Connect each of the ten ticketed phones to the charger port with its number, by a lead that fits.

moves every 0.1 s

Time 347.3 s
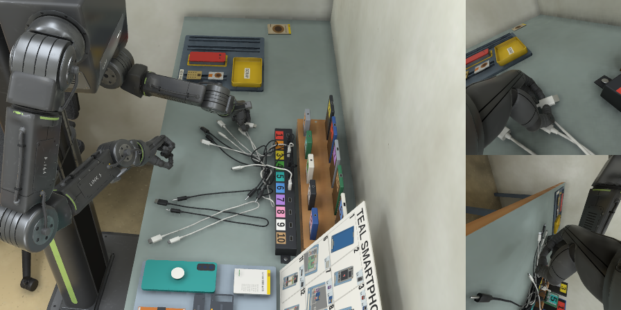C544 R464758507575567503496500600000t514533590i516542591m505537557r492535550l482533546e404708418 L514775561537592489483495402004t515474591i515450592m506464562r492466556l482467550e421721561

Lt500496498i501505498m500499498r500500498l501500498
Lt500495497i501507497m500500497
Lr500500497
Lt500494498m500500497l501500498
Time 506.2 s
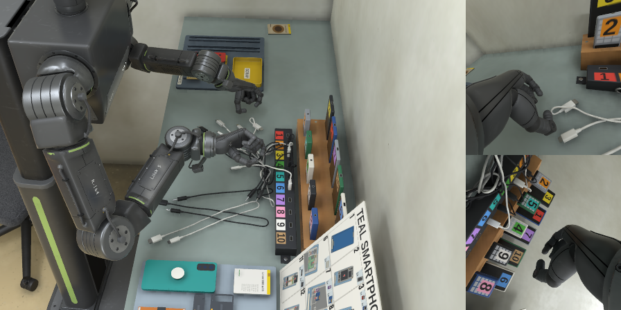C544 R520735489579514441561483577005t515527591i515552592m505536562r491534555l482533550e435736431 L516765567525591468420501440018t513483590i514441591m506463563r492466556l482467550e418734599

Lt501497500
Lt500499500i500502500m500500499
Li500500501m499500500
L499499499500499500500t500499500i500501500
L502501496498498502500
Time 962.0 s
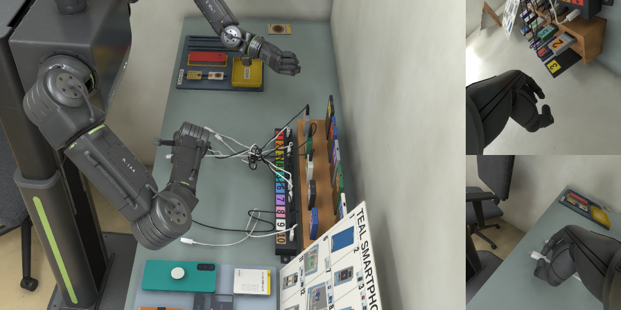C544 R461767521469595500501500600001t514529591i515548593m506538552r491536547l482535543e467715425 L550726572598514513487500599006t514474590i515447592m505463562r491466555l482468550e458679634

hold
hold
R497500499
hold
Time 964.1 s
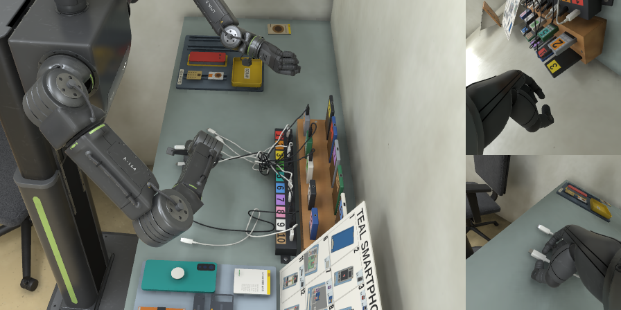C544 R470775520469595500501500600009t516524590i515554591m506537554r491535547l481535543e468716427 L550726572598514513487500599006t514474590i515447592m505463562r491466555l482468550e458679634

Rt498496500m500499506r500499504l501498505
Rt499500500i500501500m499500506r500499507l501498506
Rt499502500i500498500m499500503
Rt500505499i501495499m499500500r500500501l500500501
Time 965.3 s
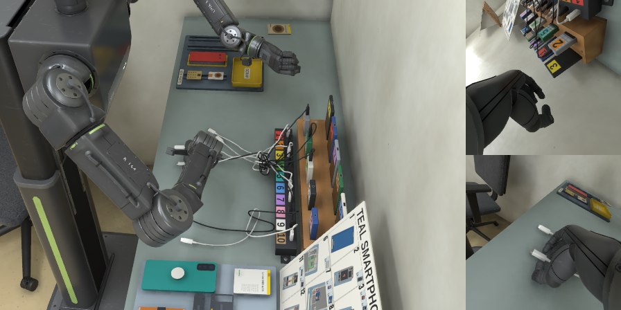C544 R470775520469595500501500600010t515524590i515555591m505537561r492534554l482533550e467716427 L549726572598514513487500599006t514474590i515447592m505463562r491466555l482468550e458679634

Rt499498501i499503501r500500501
R499498499
Ri499503500
R499498499t499498500
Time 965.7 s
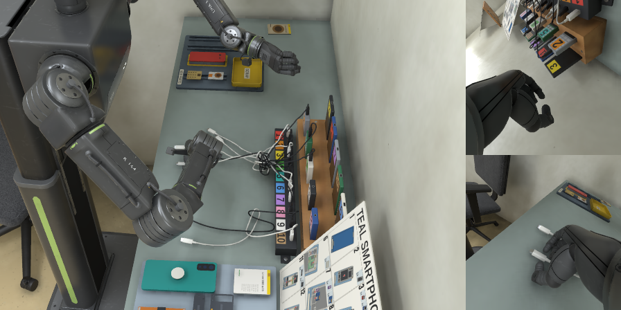C544 R470775520469595500501500600012t514522591i514557592m505536562r492534556l482533550e468716427 L550726572598514513487500599006t514474590i515447592m505463562r491466555l482468550e458679634

Rt500500499i500500499
Ri500499500
hold
Ri500499500
R499499500
R498496500
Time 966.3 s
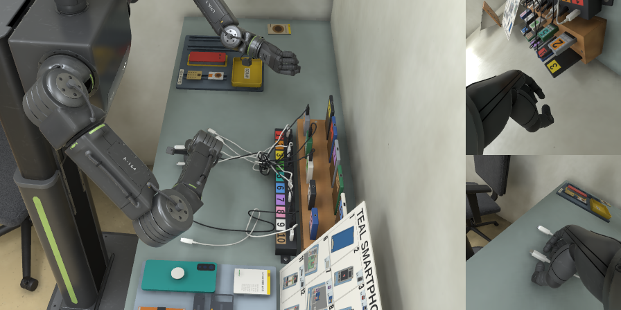C544 R470774520469595500501500600012t514522590i514557592m505536562r492534556l482533550e468716427 L550726572598514513487500599006t514474590i515447592m505463562r491466555l482468550e458679634

R497492502
R497490504500501500500e505496501
R497490506
R498495508
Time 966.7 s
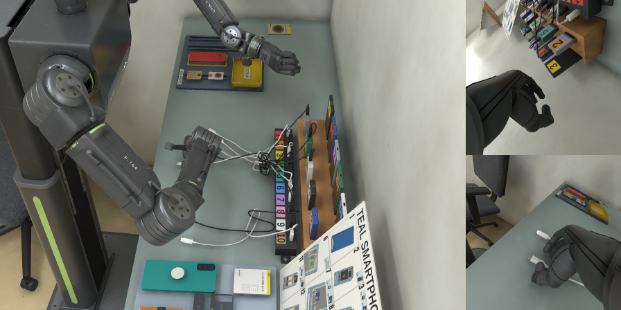C544 R469771522469595500502500600012t514522590i514557592m505536562r492534556l482533550e469715427 L550726572598514513487500599006t514474590i515447592m505463562r491466555l482468550e458679634

R499499509
R499504506
R499506503
hold
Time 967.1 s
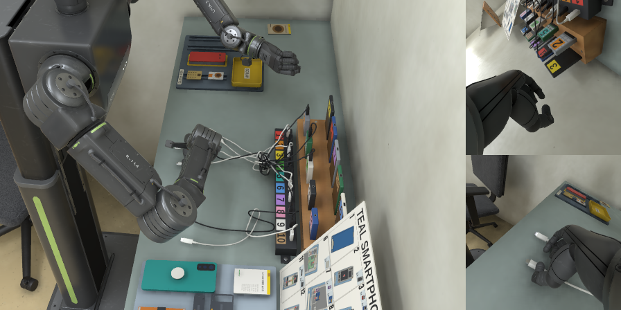C544 R469773524469595500502500600012t514522590i514557592m505536562r492534556l482533550e469716430 L550726572598514513487500599006t514474590i515447592m505463562r491466555l482468550e458679634

hold
R499501499
hold
hold
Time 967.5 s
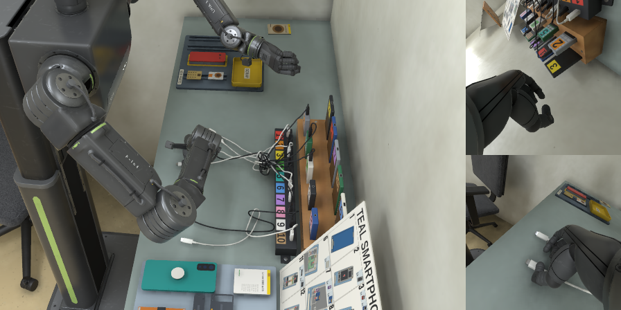C544 R469773524469595500502500600012t514523590i514557592m505536562r492534556l482533550e469716430 L550726572598514513487500599006t514474590i515447592m505463562r491466555l482468550e458679634

hold
Rt500500501
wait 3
R499498499
R499496499
R499494497
R499494495
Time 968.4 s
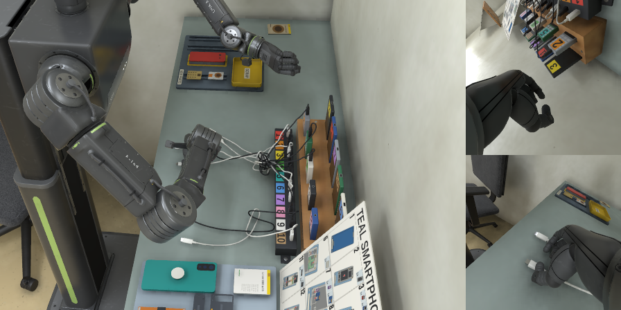C544 R469772524469595500502500600012t514522591i514557592m505536562r492534556l482533550e469716429 L550726572598514513487500599006t514474590i515447592m505463562r491466555l482468550e458679634

R498496491
R498498489
R499499490
hold
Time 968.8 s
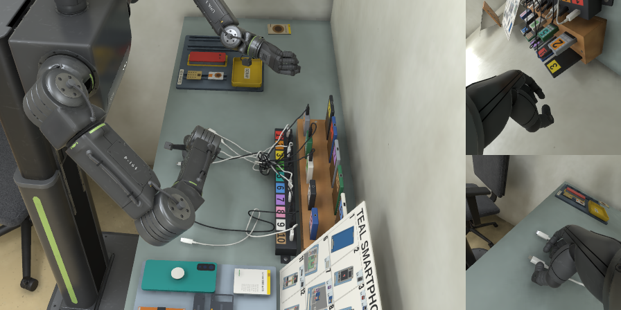C544 R469771521469595501502500600012t514522591i514557592m505536562r492534556l482533550e469715427 L550726572598514513487500599006t514474590i515447592m505463562r491466555l482468550e458679634

hold
hold
hold
R499500499499500500500i500499500
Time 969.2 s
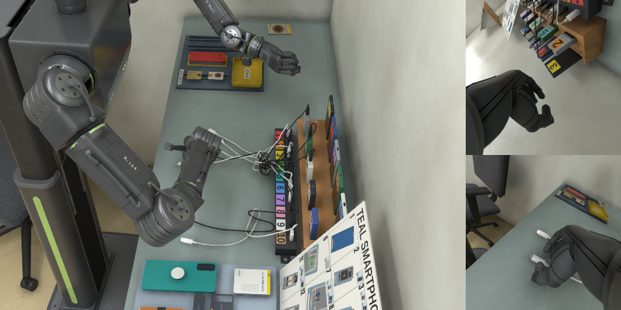C544 R469771521469595500502500600012t514522591i514557592m505536562r492534556l482533550e468714426 L550726572598514513487500599006t514474590i515447592m505463562r491466555l482468550e458679634

R499500499497500500500i500499500
R499501499495500500500t500503499i500497499m500500499r500500499l500500499
R500501500493500500500t500502500i500499500m500500501r500500499l501500500
R500502500492500500500t500502499i500498499m500500499
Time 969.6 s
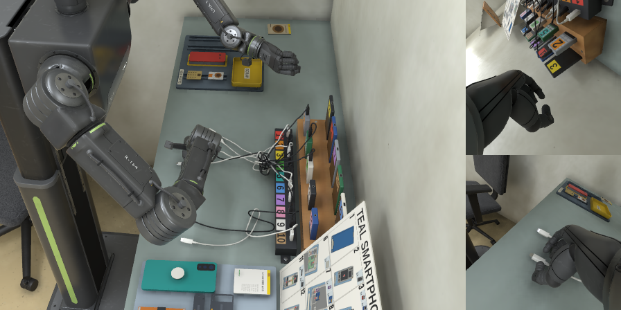C544 R469772520469595496502505600009t514524590i515555591m505536562r492534555l482533549e470714428 L550726572598514513487500599006t514474590i515447592m505463562r491466555l482468550e458679634

R501502500491500500500i500499500m500500501r500500501l500500501
R501502499491500500500i500498499m500501500r500500501l499500500
R500502499493500500500t500500501i500500501m500500501l500500501
R499502499494500500500t500501500i500498500m500500499r500500499l500500499
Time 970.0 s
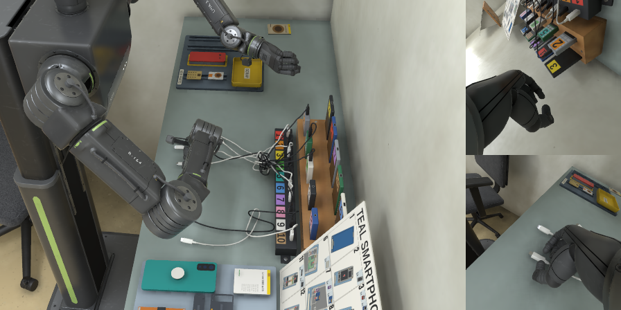C544 R470772520469594487502514599008t514525590i515554591m505537562r492534556l482533550e472713431 L550726572598514513487500599006t514474590i515447592m505463562r491466555l482468550e458679634

R499503499495500500500t500500501i500500501m500500501r500500499l501500500
R500504500r499500500
R500504500m500500501r500500501
R500503499
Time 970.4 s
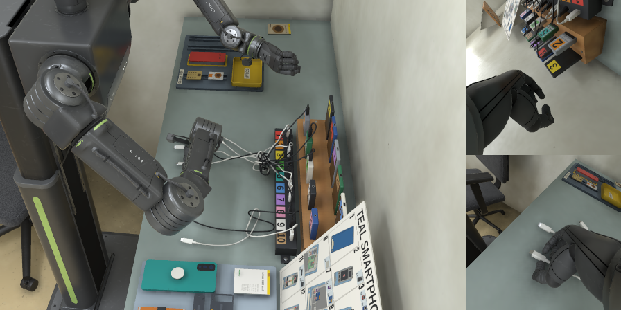C544 R470774520468593483502519598008t514525591i515554592m505536563r491534555l482533550e473714433 L550726572598514513487500599006t514474590i515447592m505463562r491466555l482468550e458679634

R499502499
hold
Rt500503500i500497500
Rt500505499i500495500
hold
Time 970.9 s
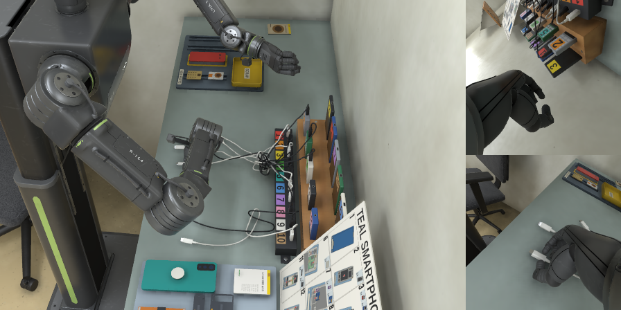C544 R470774520469593483502519598006t514526591i515553592m505536563r492534556l482533550e473714433 L549726572598514513487500599006t514474590i515447592m505463562r491466555l482468550e458679634

Ri500495500
Ri500495500
Rt500499499i500499499r500500499
Rt501501498i501498498m500500498r500500498l500500498
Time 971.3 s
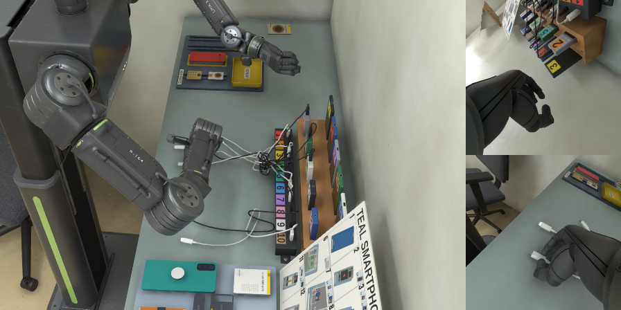C544 R470774520469593483502519598002t514528590i515548592m505536563r492534556l482533550e473714433 L550726572598514513487500599006t514474590i515447592m505463562r491466555l482468550e458679634

Rm500500497r500500497
Rt501504499i501496499
Rt500503500i500497500m500500497r500500498l500500498
Rr500500498
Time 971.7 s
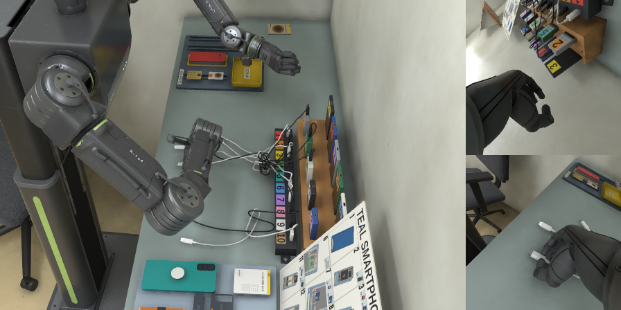C544 R470774520469593483502519598002t515528590i516548591m505536560r492534553l482533548e473714433 L550726572598514513487500599006t514474590i515447592m505463562r491466555l482468550e458679634

Rm500500498r500501498l500501498
hold
R499500499501500500500
R499500499504500499500
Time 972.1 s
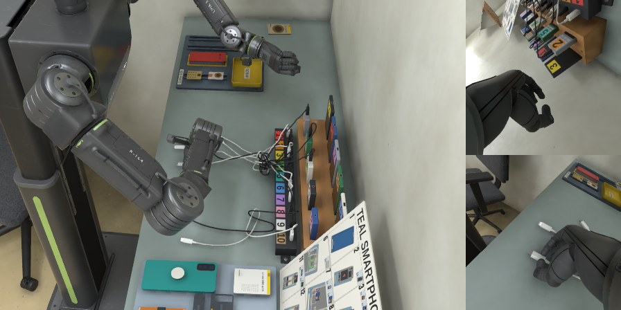C544 R470774520469593483502519598002t514528591i515548592m505536558r492534551l482534546e473714433 L550726572598514513487500599006t514474590i515447592m505463562r491466555l482468550e458679634

R499501498506500499500
R499501498508500499500
R499501498509500500500
R499501499509500500500
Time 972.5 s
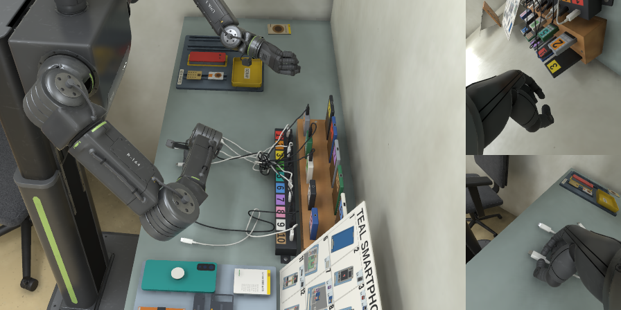C544 R470774520469595491502510600001t514528590i515547592m505536558r492534551l482534546e471715430 L550726572598514513487500599006t514474590i515447592m505463562r491466555l482468550e458679634

R499502499509500500500
R499502499509500500500
R499502498509501500500
R499502498508501500500i500498499
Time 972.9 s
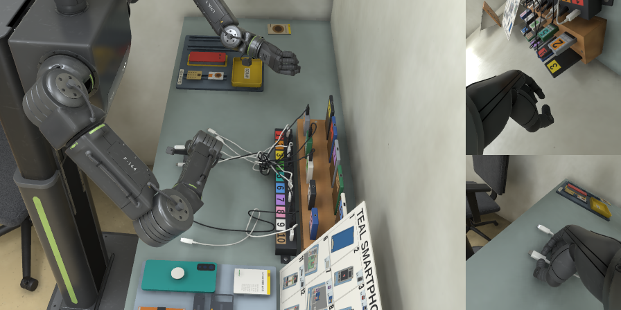C544 R470775520469595500502501600001t515528590i516547592m505536558r492534551l482534546e468716427 L550726572598514513487500599006t514474590i515447592m505463562r491466555l482468550e458679634

R499502499507500499500m500501499
R499502499r500500499
Rl500500499
Rm500500499r500501499
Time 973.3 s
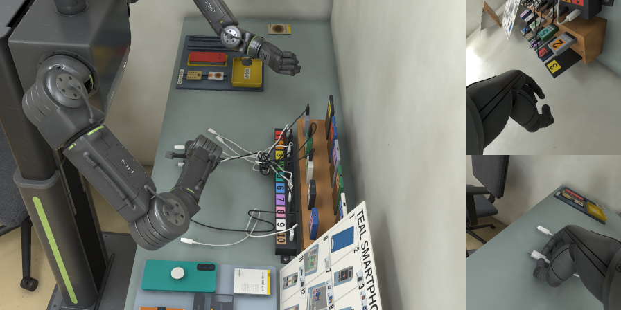C544 R470775520470595506502495600002t515528590i515547592m505537556r492535550l482534545e466716425 L549726572598514513487500599006t514474590i515447592m505463562r491466555l482468550e458679634

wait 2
R499499499t500506498i501495497 L501495496
R499495499t501509496i502492495m500500499r500500499l500501499 L502491493
R499488500m500500498r500500498 L504487490
R501482500500500499500i501492496l500501498 L506485488
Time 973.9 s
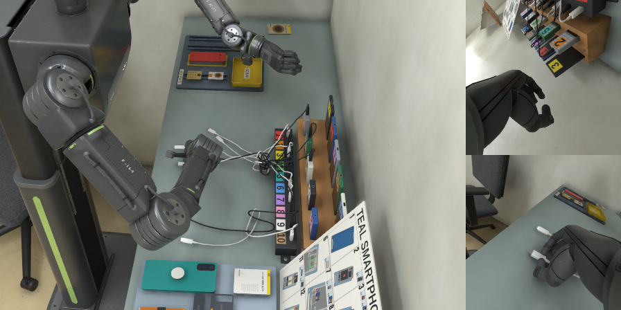C544 R470774520470595505502495600001t515529590i517547592m505537555r492535549l482534544e466716425 L550724571598514513487500599006t514474590i515447592m505463562r491466555l482468550e459679634

R505474499500500496500t500505498i500495497m500500498e509487495 L507484486
R512469499500501492500i500496498r499501499 L508483483
R521465499499501486500 L510482481
R528465499499501481500t500504498 L511482478e519495491
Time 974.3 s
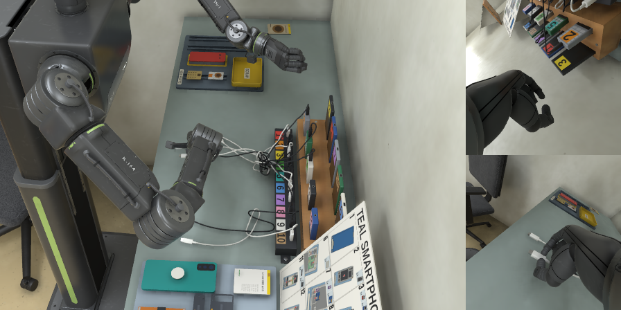C544 R474765520477597505502495600001t515529590i516548592m506537553r491536547l481535543e469711423 L553719566598514513487500599006t514474590i515447592m505463562r491466555l482468550e462678632

R533466499498500477500m500500501l501500501 L512484476
R535467499498500475500 L513487476
R535468499498501475500 L513491475
R535468500499501475500 L513494476
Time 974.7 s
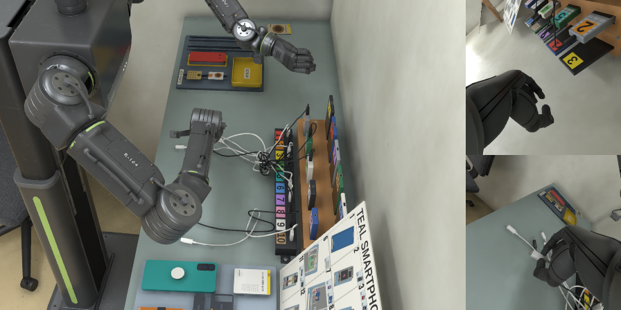C544 R486754520503600503502497600002t515529590i516548592m505537554r491536548l482535544e473706422 L558715559598514513487500599006t514474590i515447592m505463562r491466555l482468550e468677629

R535469500499501475500 L512498478
R536469499499501475500 L510501480
R536469499499501475500 L508503483
R536469499498501475500 L507503485
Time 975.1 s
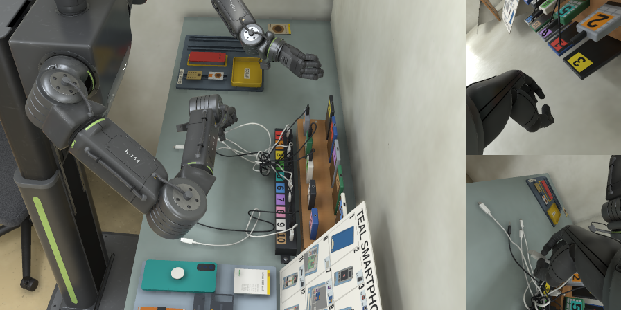C544 R499744520531595502502497600002t515529590i516548592m505537554r491536548l482535544e476702422 L562715552598514513487500599006t514474590i515447592m505463562r491466555l482468550e475678624

R536470499498501475500 L504502490
R536470499498501475500
R536470499498501475500 L499500498
R536470499498501474500t500505498i501494497
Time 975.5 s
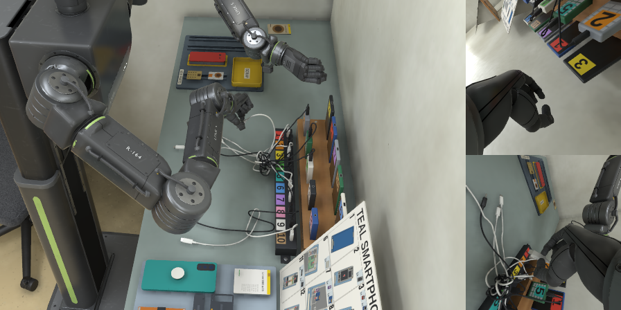C544 R512734520556583500502499600002t515529590i516548592m505537554r491536548l482535544e478699423 L564716550598514513487500599006t514474590i515447592m505463562r491466555l482468550e477679623

R536470499499501474500t500504498i500495497
R537471499499501474500t500505498
R538471499499501475500t500506498i501494497m500500499
R539471499498501475500t501507497i502493496l500500499
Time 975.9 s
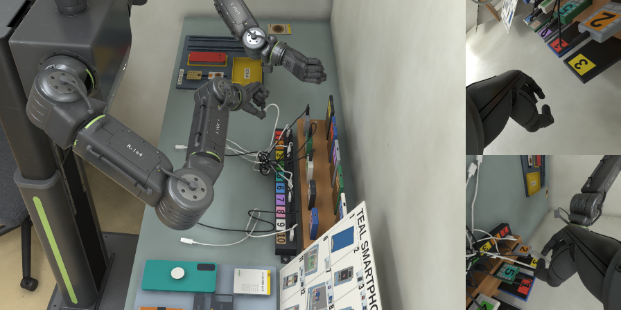C544 R525724520577564498503499600002t515528590i515548592m506537554r491536548l482535544e479698425 L564716550598514513487500599006t514474590i515447592m505463562r491466555l482468550e477679623

R542472499498501475500t501508497i502492496m500501499e506493505
R542474498498501476500t501509496i502491495e505495506
R532481498499500482500i501490494
hold
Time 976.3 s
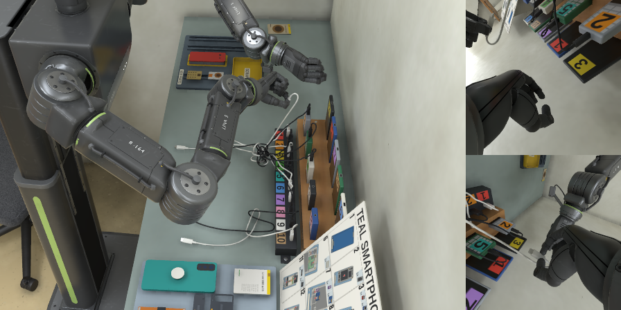C544 R539715520591542496504501600001t515529591i518547592m505538553r491536547l482535543e481696426 L564716550598514513487500599006t514474590i515447592m505463562r491466555l482468550e477679623

Rt501508496i499492495r500500499
Rt501509495i498491494
hold
hold
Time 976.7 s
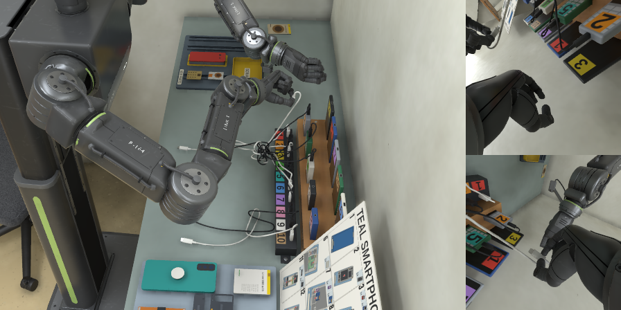C544 R541714520592539497503500600002t515528591i515547592m505538553r491536547l482535543e481696426 L563716550598514513487500599006t514474590i515447592m505463562r491466555l482468550e477679623

hold
hold
hold
hold
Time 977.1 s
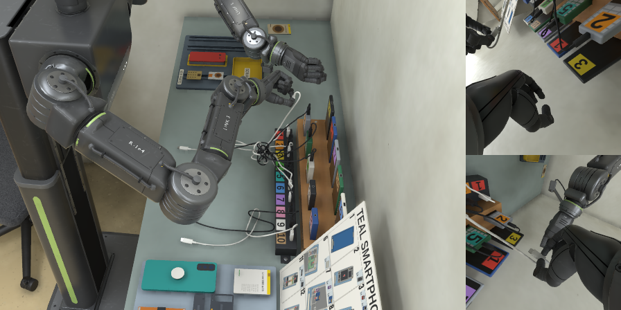C544 R541714520592539497503500600002t515528591i515547592m506538553r491536547l482535543e481696426 L564716550598514513487500599006t514474590i515447592m505463562r491466555l482468550e477679623

hold
hold
hold
hold
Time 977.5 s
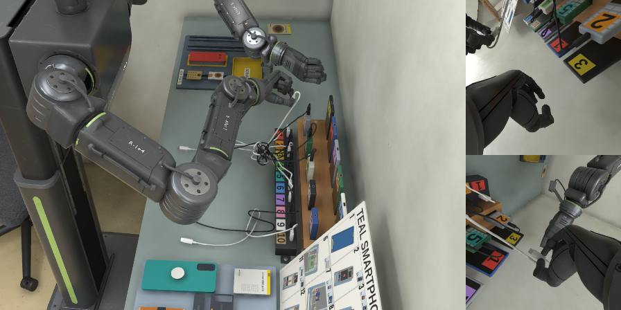C544 R541714520592539497503500600002t515528591i516547592m506538553r491536547l482535543e481696426 L564716550598514513487500599006t514474590i515447592m505463562r491466555l482468550e477679623

hold
hold
hold
R520496499500500494500
R542494498499501489500
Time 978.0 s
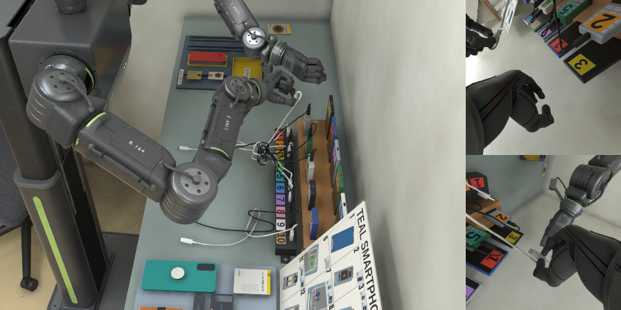C544 R544713520593536497504500600002t515528591i516547592m506538553r491536547l482535543e481696427 L563716550598514513487500599006t514474590i515447592m505463562r491466555l482468550e477679623

R559499497499501488500
R563508496
R554520496
R542529496 L499499499
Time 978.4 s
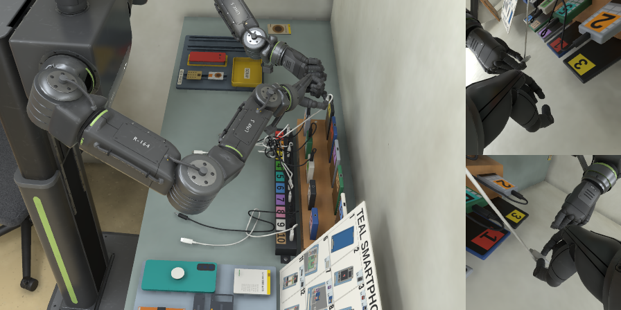C544 R564716519596528495505501600002t515528591i516547592m506538553r491536547l482535543e484697433 L564716550598514513487500599006t514474590i515447592m505463562r491466555l482468550e477679623

R526531497
R514528498
R505518499
Rt500507497i501493497
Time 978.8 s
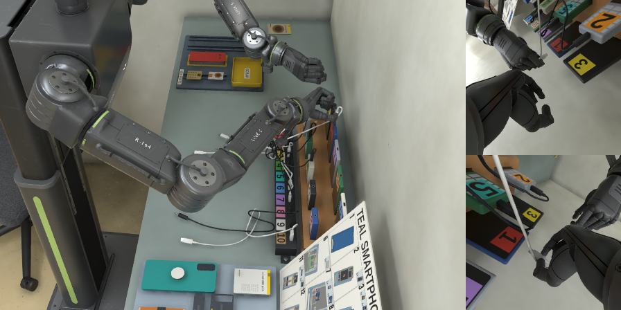C544 R569725519596528496504501600002t515528590i515547592m506538553r491536547l482535543e483701438 L564716550598514513487500599006t514474590i515447592m505463562r491466555l482468550e477679623

R499503499t500505498i501495498
Rr500500501
Rl500500501
R499499499m500499501
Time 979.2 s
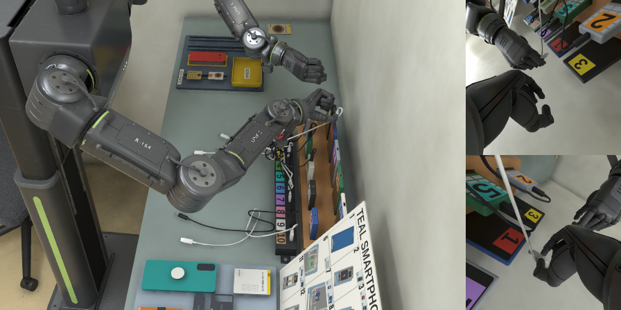C544 R569725519596528496504501600002t515528591i516547592m506538553r491536548l481535543e483702438 L564716550598514513487500599006t514474590i515447592m505463562r491466555l482468550e477679623

hold
hold
R499498499
hold
R499498499
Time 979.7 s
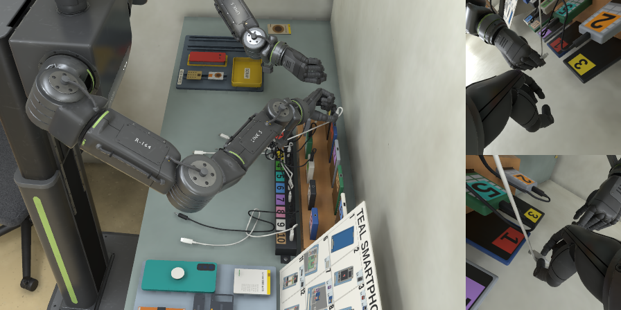C544 R569725519596528496504501600001t515528591i516547592m506537554r491536548l481535543e483702438 L564716550598514513487500599006t514474590i515447592m505463562r491466555l482468550e477679623

hold
hold
R499500499501499498500
R499501499502499497500
R499503498502499496500m500500501r500499501
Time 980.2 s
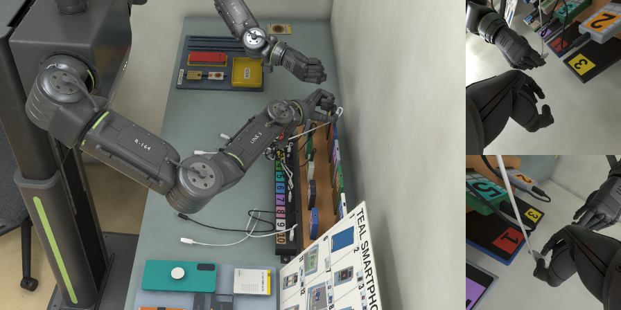C544 R569725519596526497504499600001t515528591i516547592m506537554r491536548l481535543e482703438 L564716550598514513487500599006t514474590i515447592m505463562r491466555l482468550e477679623

R499504498502500495500
R499505499l501499501
R498505499
R498503499
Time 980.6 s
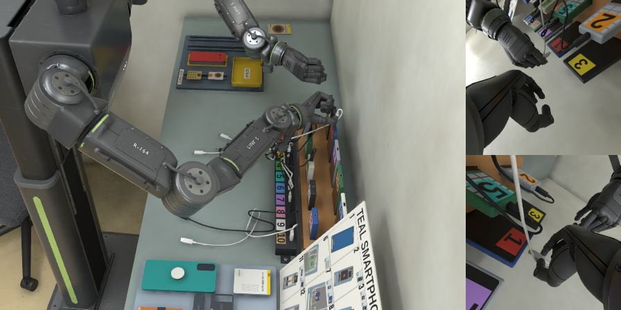C544 R569727519597523497504498600001t515528591i516547592m506537555r491535549l482534544e480707439 L564716550598514513487500599006t514474590i515447592m505463562r491466555l482468550e477679623

R498502499
hold
hold
hold
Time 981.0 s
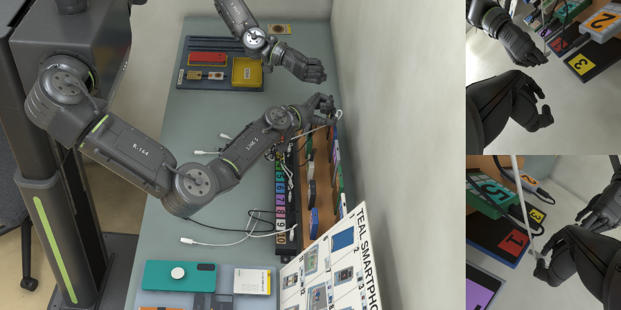C544 R569727519597523497504498600001t515528591i516547592m506537555r491535549l482534544e480708439 L564716550598514513487500599006t514474590i515447592m505463562r491466555l482468550e477679623

hold
R499500499
R499501499500499499500
hold
